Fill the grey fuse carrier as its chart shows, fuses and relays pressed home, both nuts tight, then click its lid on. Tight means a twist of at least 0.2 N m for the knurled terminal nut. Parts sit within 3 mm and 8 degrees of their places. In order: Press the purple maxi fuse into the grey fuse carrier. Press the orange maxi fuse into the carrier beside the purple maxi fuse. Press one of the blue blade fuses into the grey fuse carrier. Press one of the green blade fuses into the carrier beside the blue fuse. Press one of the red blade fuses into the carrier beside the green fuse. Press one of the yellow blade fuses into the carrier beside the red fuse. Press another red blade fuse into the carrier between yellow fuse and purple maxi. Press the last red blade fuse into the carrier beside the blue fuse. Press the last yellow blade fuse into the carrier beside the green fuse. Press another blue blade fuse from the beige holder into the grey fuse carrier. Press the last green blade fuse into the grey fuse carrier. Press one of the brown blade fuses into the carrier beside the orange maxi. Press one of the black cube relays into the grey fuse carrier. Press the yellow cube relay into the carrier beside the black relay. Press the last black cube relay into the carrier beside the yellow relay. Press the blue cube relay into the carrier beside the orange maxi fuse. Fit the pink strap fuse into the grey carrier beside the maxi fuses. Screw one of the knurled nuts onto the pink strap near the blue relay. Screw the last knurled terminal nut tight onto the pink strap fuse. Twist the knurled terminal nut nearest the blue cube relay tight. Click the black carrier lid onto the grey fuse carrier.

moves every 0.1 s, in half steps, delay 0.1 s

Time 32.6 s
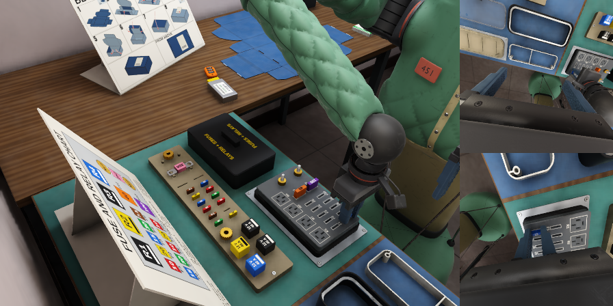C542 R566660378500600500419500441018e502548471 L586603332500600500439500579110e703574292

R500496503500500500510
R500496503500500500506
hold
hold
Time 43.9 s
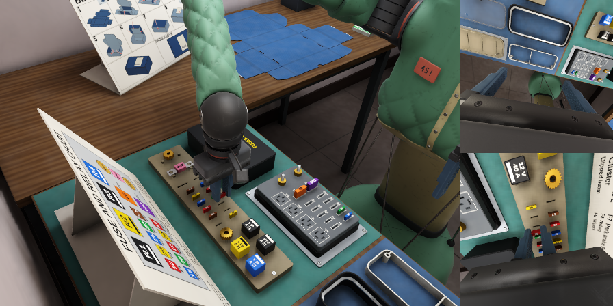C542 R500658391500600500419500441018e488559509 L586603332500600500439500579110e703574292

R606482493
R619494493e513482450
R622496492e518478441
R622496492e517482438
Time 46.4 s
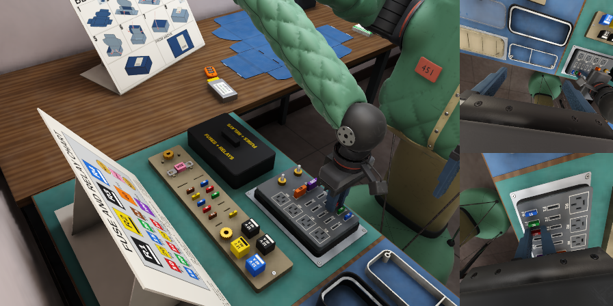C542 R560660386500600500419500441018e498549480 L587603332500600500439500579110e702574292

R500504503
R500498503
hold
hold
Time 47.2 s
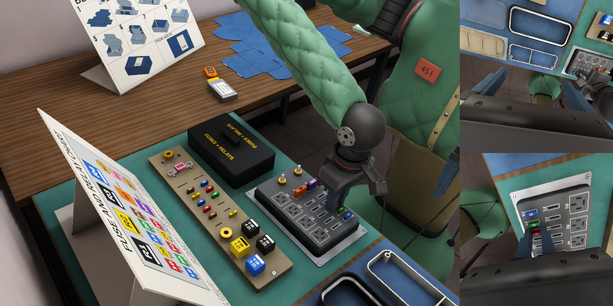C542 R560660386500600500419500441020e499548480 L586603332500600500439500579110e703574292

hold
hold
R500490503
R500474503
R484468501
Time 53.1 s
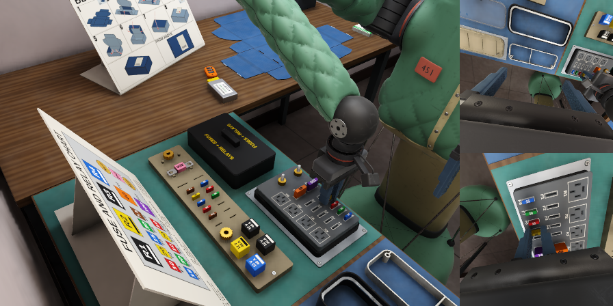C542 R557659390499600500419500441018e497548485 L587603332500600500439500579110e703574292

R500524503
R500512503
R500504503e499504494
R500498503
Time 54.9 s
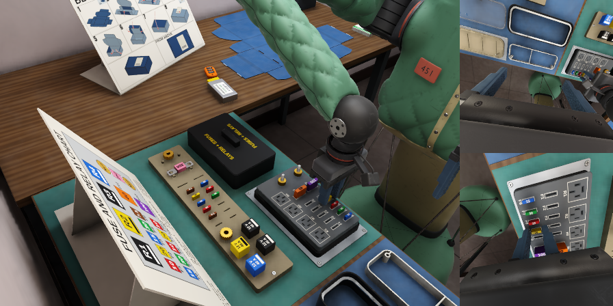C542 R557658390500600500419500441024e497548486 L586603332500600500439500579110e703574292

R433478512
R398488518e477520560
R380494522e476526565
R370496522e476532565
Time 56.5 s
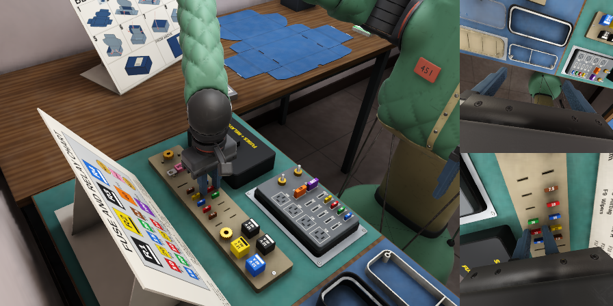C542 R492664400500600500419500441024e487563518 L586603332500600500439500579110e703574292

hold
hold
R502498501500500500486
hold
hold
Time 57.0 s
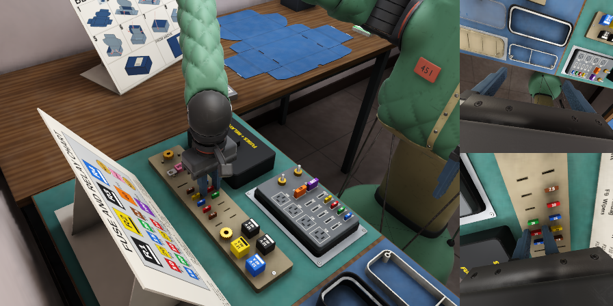C542 R492665400500600501419500441024e486563517 L586603332500600500439500579110e703574292

hold
hold
hold
hold
hold
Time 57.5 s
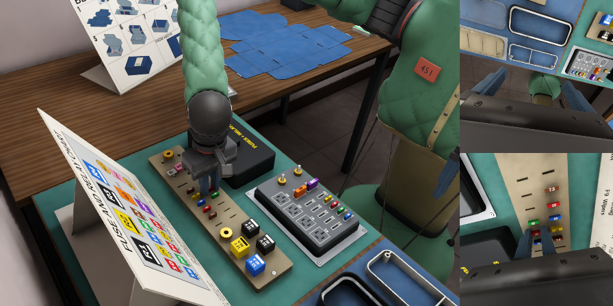C542 R492665400500600501419500441018e486563517 L586603332500600500439500579110e703574292

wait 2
R500492503
R500472503
R506448502
R533436500e510472493
R566438495e514464485
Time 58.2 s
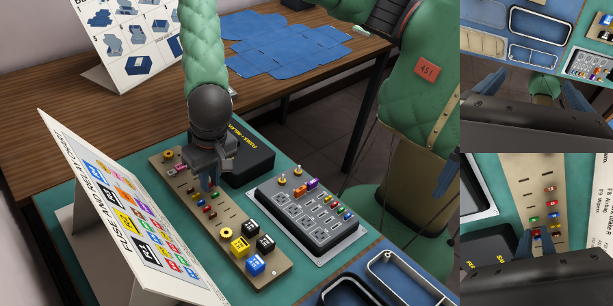C542 R493660400500600501419500441018e487561519 L586603332500600500439500579110e703574292

R599458492e512470471
R616480490e509480459
R621494489e509484449
R626498490e512482441
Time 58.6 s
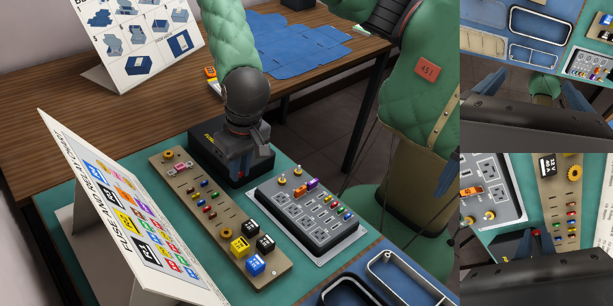C542 R511651398499600500419500441018e490553515 L587603332500600500439500579110e703574292

R624498492e514482438
R619500493e514484435
R609508492e514490433
R594516492e512498431
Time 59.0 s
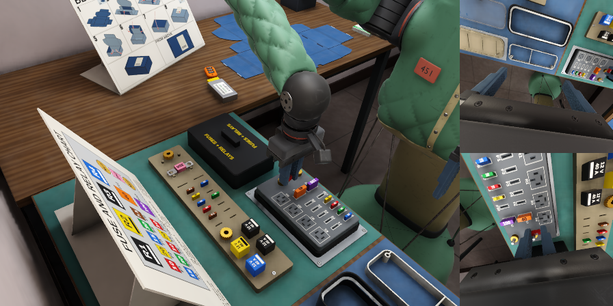C542 R538651395499600501419500441018e494547503 L586603332500600500439500579110e703574292

R569524495e506510442
R541526499e502514458
R520520503
R508510503
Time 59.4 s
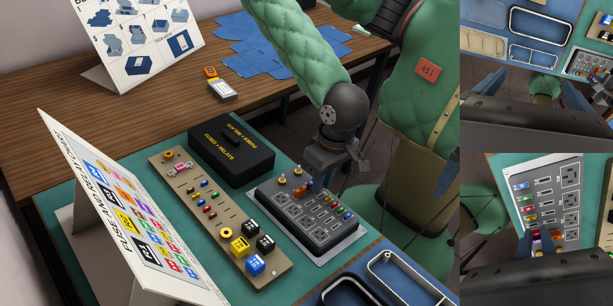C542 R553656394500600501419500441018e496546492 L586603332500600500439500579110e703574292

R502504501
hold
hold
hold
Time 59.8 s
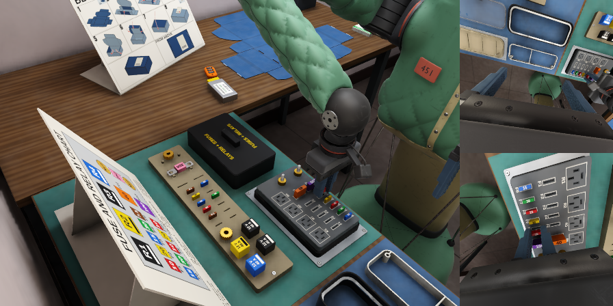C542 R554658394500600501419500441018e496547491 L586603332500600500439500579110e703573292

R500500503
R500504503
R502510501
R500518503
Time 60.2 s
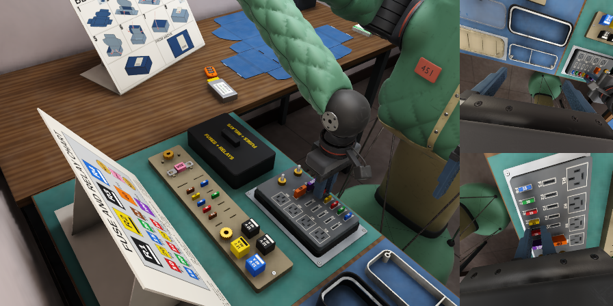C542 R554659393500600500419500441018e496547490 L586603332500600500439500579110e703574292

R500524503
R500532503
R500534503
hold
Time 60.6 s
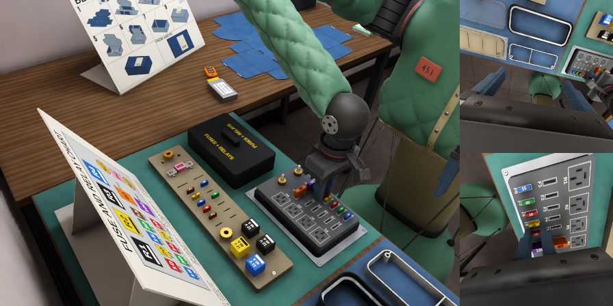C542 R554660393499600500419500441018e496549489 L587603332500600500439500579110e703573292

R500522503
R500512503
R500504503e499506494
R500498503e501502496
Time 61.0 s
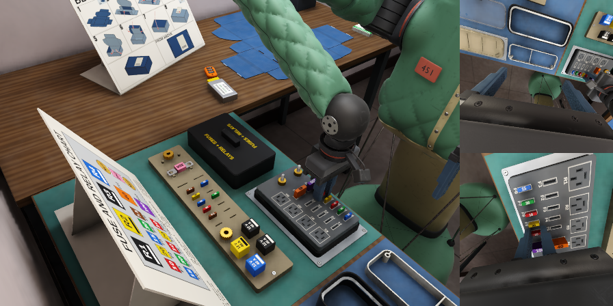C542 R554660393500600500419500441018e496549489 L586603332500600500439500579110e702574292

hold
hold
hold
hold
R500498503500500500510
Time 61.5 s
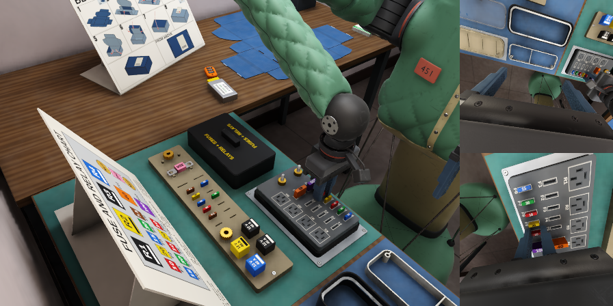C542 R554660393500600500419500441018e496548489 L586603332500600500439500579110e703574292

R500498503500500500506
hold
hold
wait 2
R500494503
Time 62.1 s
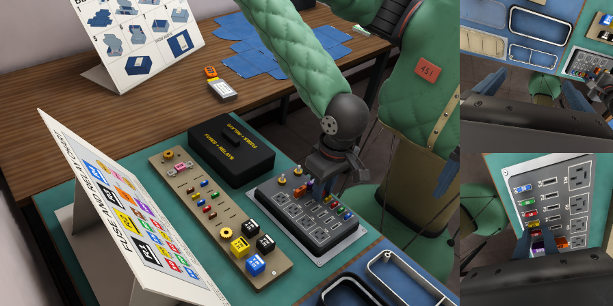C542 R554660393500600500419500441024e496548489 L586603332500600500439500579110e703574292

R500476503
R496460502
R467462497
R433474492e486510532
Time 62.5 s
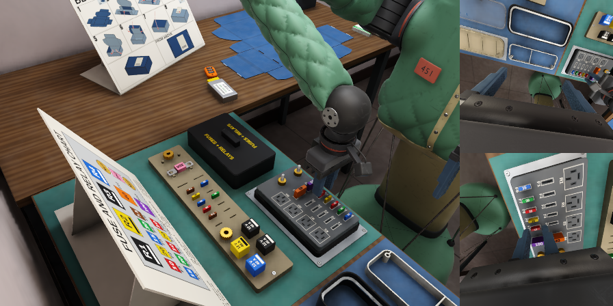C542 R553655393500600500419500441024e497546492 L586603332500600500439500579110e703574292

R400486489e482522534
R383494489e480528533
R373498486e478536529
R377498487e481536518
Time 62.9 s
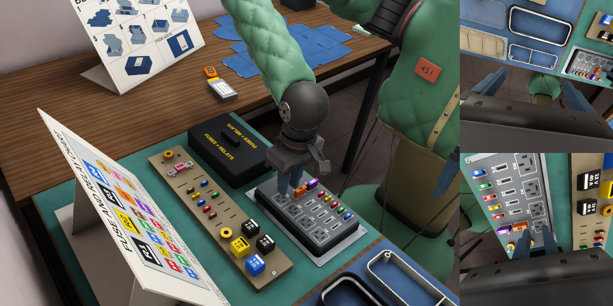C542 R531653391500600501419501441024e493549500 L586603332500600500439500579110e703574292

R375498485e482536514
R380498486e485534506
R390502489e488532499
R406508491e489530492
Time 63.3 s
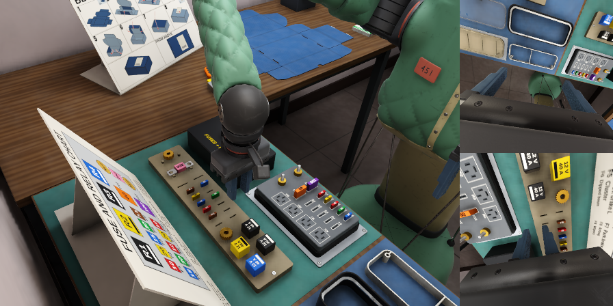C542 R504653387500600501419501441024e490555505 L586603332500600500439500579110e703574292

R432522493e489532484
R458536496e490534480
R480544497e491534478
R496538499e493528480
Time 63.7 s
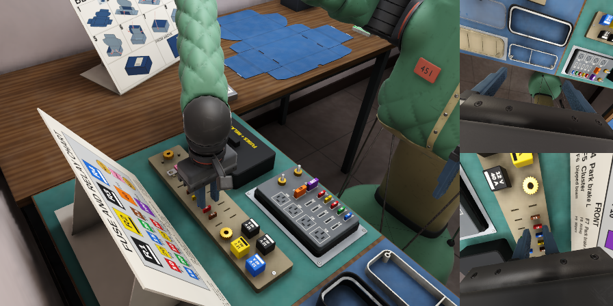C542 R491659385500600501419501441024e488561505 L586603332500600500439500579110e703574292

R502526501e494522485
R502512504e495516486
Re497514488
R500500503
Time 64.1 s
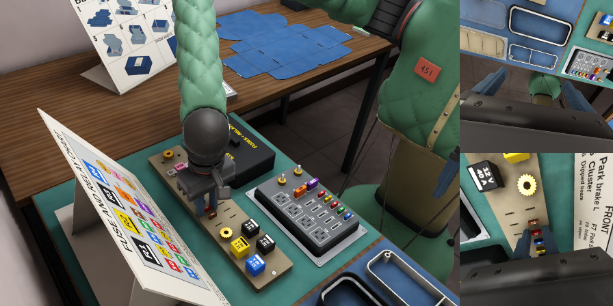C542 R491664385500600501419500441024e487564504 L586603332500600500439500579110e703574292

hold
hold
R500496503500500500486
hold
hold
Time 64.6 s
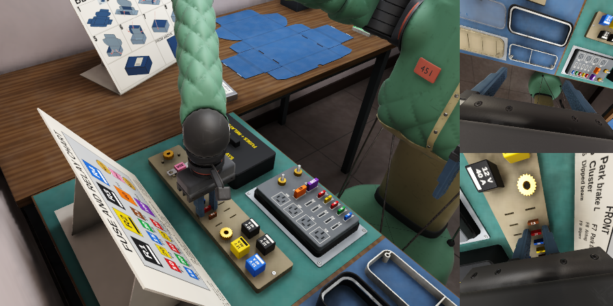C542 R491665385500600501419500441024e487564504 L586603332500600500439500579110e703574292

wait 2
R502498501
R502494501
R500476503
R506460502
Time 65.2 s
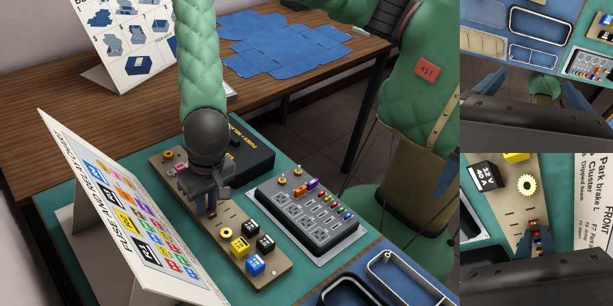C542 R491664385500600501419500441018e487564503 L586603332500600500439500579110e703574292

R536458495e508482486
R572470487e510480470
R605482482e514480455
R623494481e514486445
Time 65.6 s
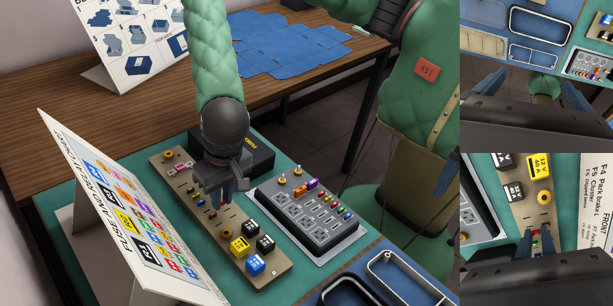C542 R501657383499600500419500441018e489559502 L587603332500600500439500579110e703574292

R635498477e517486435
R635496477e521484430
R633498478e524488425
R627498479e525490424
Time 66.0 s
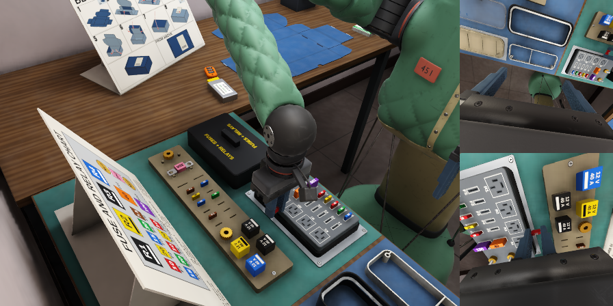C542 R530657378499600501419500441018e493553490 L586603332500600500439500579110e703574292

R619498480e527492425
R603496483e527494432
R577498488e519500449
R545496494498500499500e511504466
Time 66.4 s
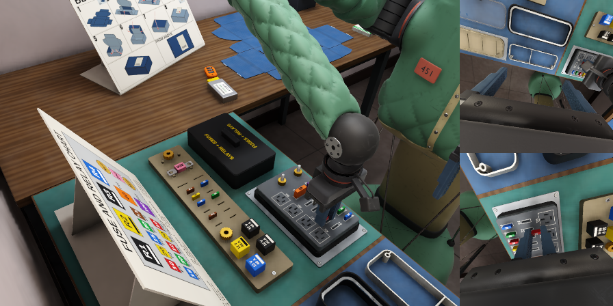C542 R554657373499600501419500441018e500549476 L586603332500600500439500579110e703574292

R521500499
R506504502
hold
hold
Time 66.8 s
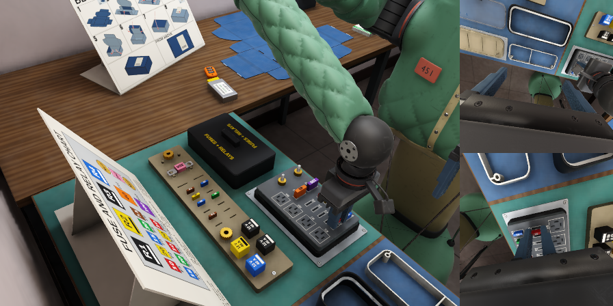C542 R558658373500600500419500441018e502548472 L586603332500600500439500579110e702573292

hold
R502500501
R500504503
R500510503
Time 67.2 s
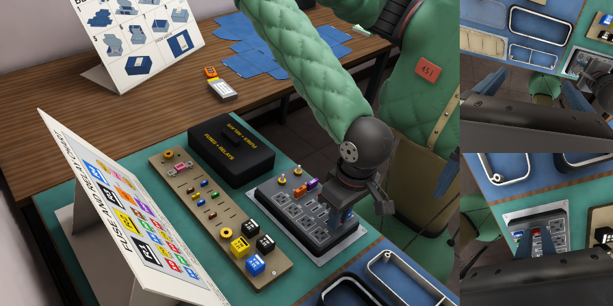C542 R558658372500600500419500441018e502549472 L587603332500600500439500579110e703573292

R500518503
R500526503
R500534503
R500536503
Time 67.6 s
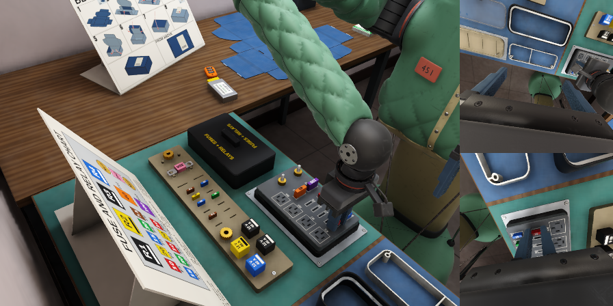C542 R558659373500600500419500441018e501550471 L587603332500600500439500579110e703573292

R499534502
R500522503
R500514503
R500506503
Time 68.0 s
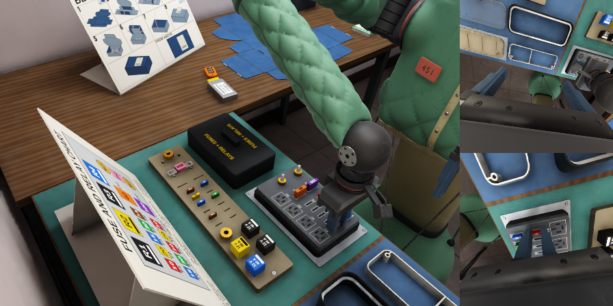C542 R558660373500600500419500441018e501551471 L586603332500600500439500579110e702574292

R500500503
R500498503
hold
hold
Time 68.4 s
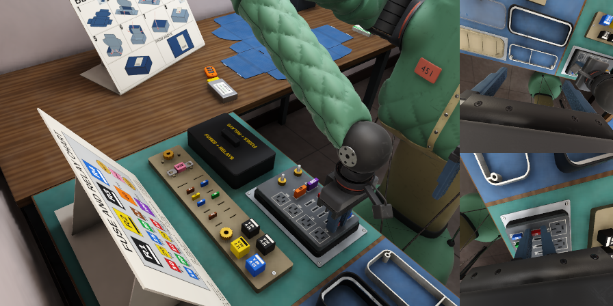C542 R558660373500600500419500441018e501551471 L586603332500600500439500579110e703574292

hold
R500498503500500500510
R500498503500500500506
hold
hold
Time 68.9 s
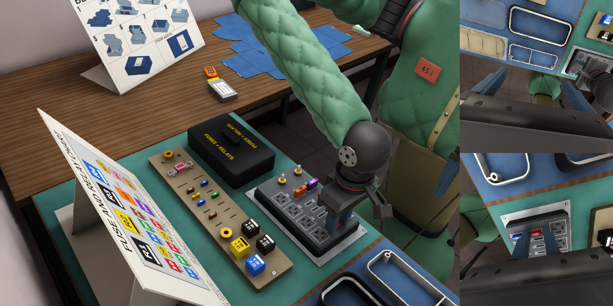C542 R558660373500600500419500441028e501550471 L586603332500600500439500579110e703573292

hold
hold
R499494502
R499482502
R495468504e502492504
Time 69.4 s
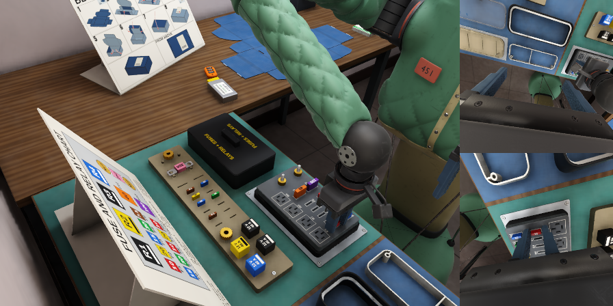C542 R558660373500600500419500441024e501550471 L586603332500600500439500579110e703573292

R470468513e495494524
R439476521e480508543
R406488531e470520560
R385494536e466526567
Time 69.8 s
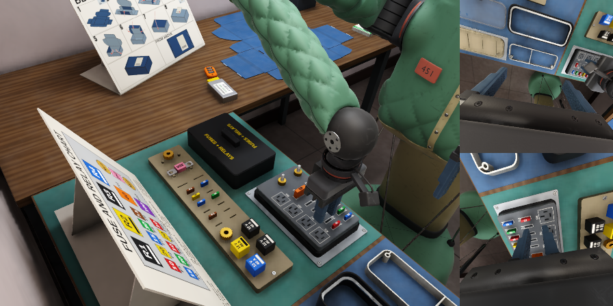C542 R549654375500600500419500441024e500548478 L587603332500600500439500579110e703574292

R381498537e468530569
R384496537e472530564
R381496537e474530561
R382498536e479530554
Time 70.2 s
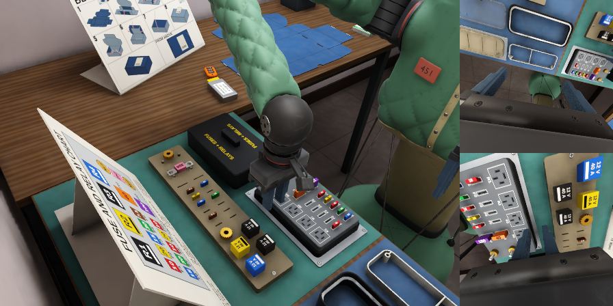C542 R523654383500600500419500441024e493552495 L586603332500600500439500579110e703574292

R382498536e481530551
R385498536e483530545
R396500534e486526535
R409504531e489526524
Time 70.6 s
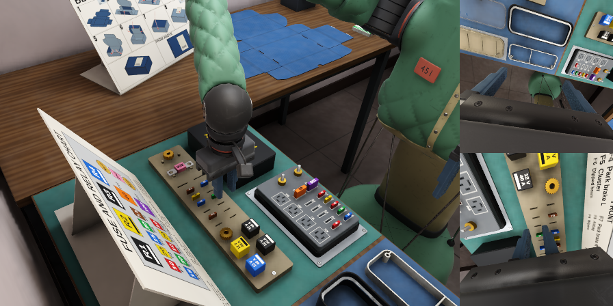C542 R497654390500600500419500441024e489557509 L586603332500600500439500579110e703574292

R436516522
R459530514
R481538508
R494538505
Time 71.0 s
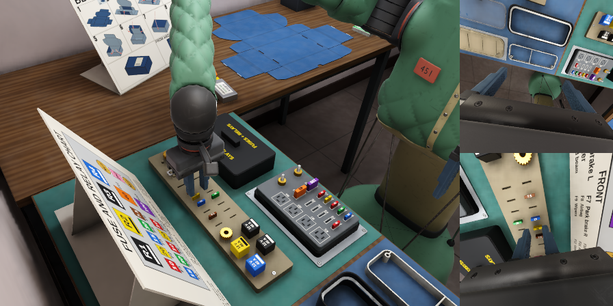C542 R485659394500600500419500441024e487562514 L586603332500600500439500579110e703574292

R500524503
R502512501
hold
hold
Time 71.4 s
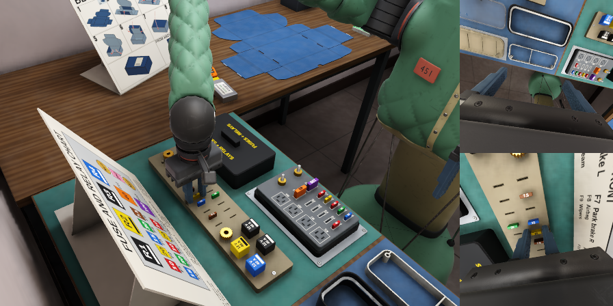C542 R485665394500600500419500441024e486565513 L586603332500600500439500579110e703574292

hold
R500498503500500500486
hold
hold
hold
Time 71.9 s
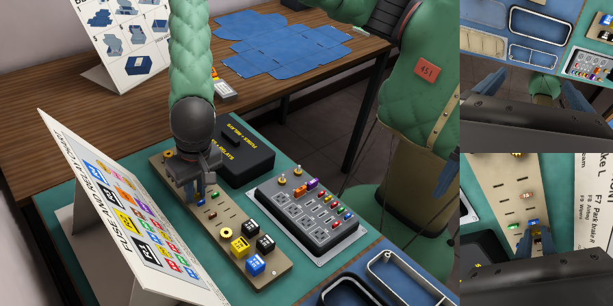C542 R485665394500600500419500441018e486565513 L586603332500600500439500579110e703574292

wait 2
R502484501
R502462501e503488492
R517452498e507478490
R547456491
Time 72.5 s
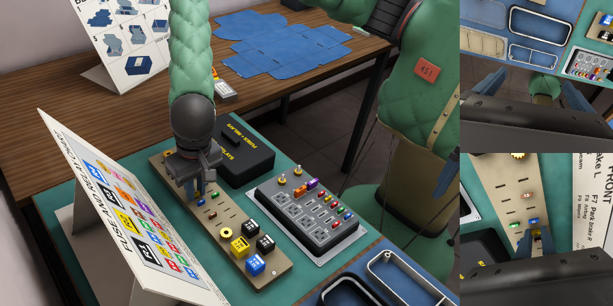C542 R485661394500600500419500441018e487563513 L586603332500600500439500579110e703574292

R578472484
R601484476
R609494475e510488444
R616498473e513486437
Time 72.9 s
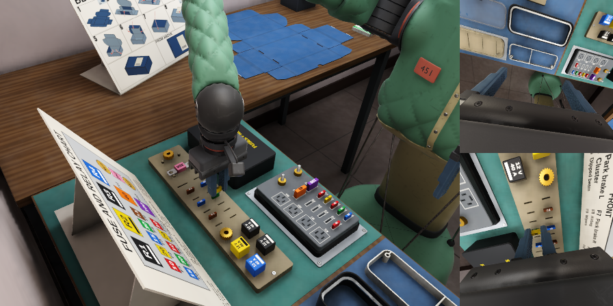C542 R500655390499600500419500441018e489558509 L587603332500600500439500579110e703574292

R616498473e515484434
R615498474
R618496474
R613498473
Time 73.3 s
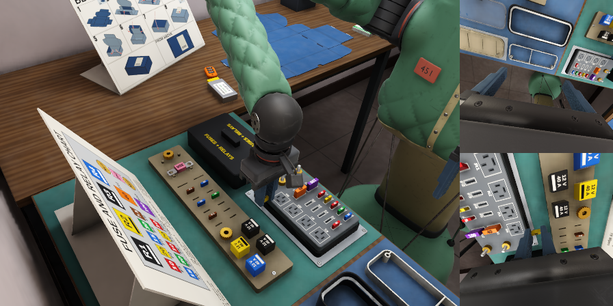C542 R525655384499600501419500441018e493552497 L586603332500600500439500579110e703574292

R607498476e523492424
R597502478e525492428
R576502483e520498440
R552504492
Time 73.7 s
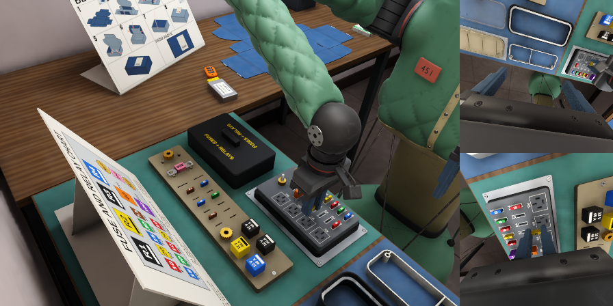C542 R548656378499600501419500441018e498549482 L586603332500600500439500579110e703574292

R530504497
R512508501
R502506501
hold
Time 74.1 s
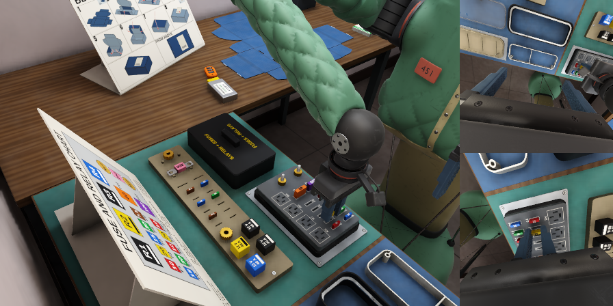C542 R555657377500600500419500441018e500549477 L586603332500600500439500579110e702574292

hold
hold
hold
R499498502
R499502502
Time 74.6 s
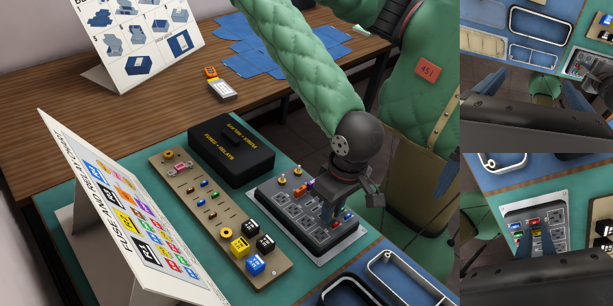C542 R555658376500600500419500441018e500549476 L586603332500600500439500579110e703574292

R500510503
R500518503
R500526503
R500534503
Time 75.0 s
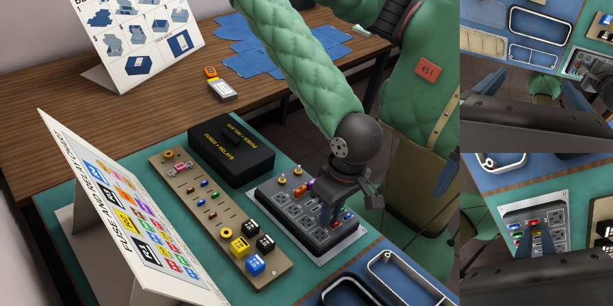C542 R555659376500600500419500441018e500550476 L587603332500600500439500579110e703574292

R500538503
R500536503
R500522503
R500512503
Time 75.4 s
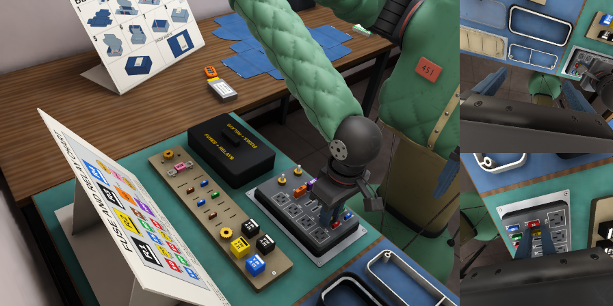C542 R555660376500600500419500441018e499551475 L586603332500600500439500579110e702574292

R500504503
R500498503
Re500502493
hold
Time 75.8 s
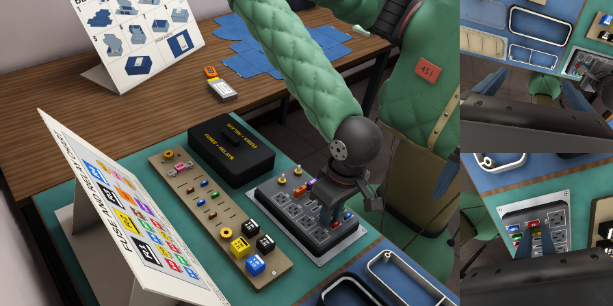C542 R555660376500600500419500441018e499551476 L586603332500600500439500579110e703574292

hold
hold
R500496503500500500510
R500496503500500500506
hold
